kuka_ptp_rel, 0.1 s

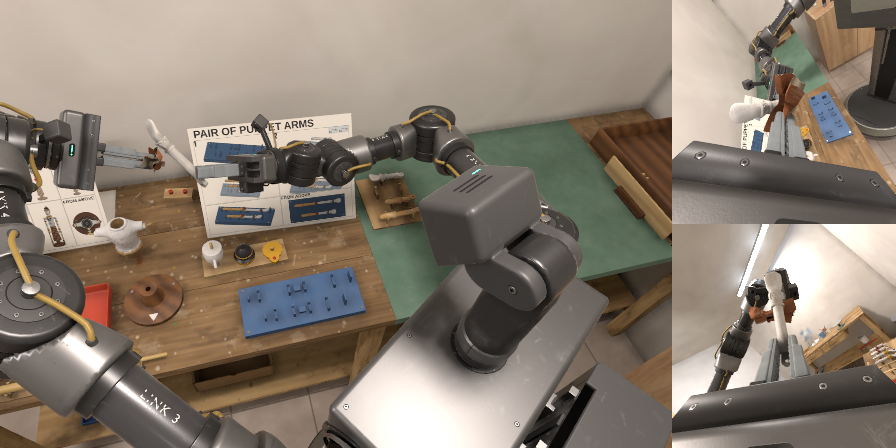R joints 76 33 -86 107 20 4 -64, 574 28 458, 27 90 34, 82 -3 -57, 14. L joints 118 17 -117 48 -39 93 7, 612 98 506, -38 -78 -49, -44 62 -65, 2. Torso joints 743. Base. Camera 49 292 1047, 38 -47 -80, -73 -68 5

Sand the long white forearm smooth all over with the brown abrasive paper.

R: PTP_REL {A1 -0.04, A2 -0.18, A3 -0.06, A4 -0.10, A5 -0.01, A6 -0.06, A7 -0.12}
R: GRIP(0.0)
L: PTP_REL {A1 -1.65, A2 -3.44, A3 -2.45, A4 -8.80, A5 6.56, A6 6.40, A7 5.33}
L: GRIP(0.0)
SET_torso({t1 0.9})
